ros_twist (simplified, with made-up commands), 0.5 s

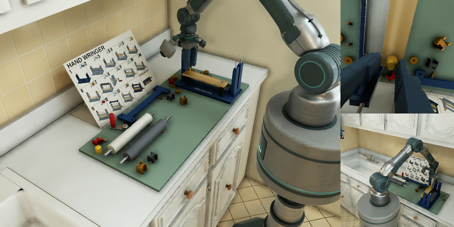R 516 -386 130, 1 0 -100, 44 90 0, 32. Base. Camera 290 936 852, 18 -78 -60, -98 -22 -2

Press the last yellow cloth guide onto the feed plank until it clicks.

twist: {linear: {x: 0.062, y: 0.127, z: 0.096}, angular: {x: 0.00, y: 0.01, z: 0.03}}
gripper: {position: 0.032}
cmd_vel: {linear: {x: 0.000, y: 0.000}, angular: {z: 0.000}}
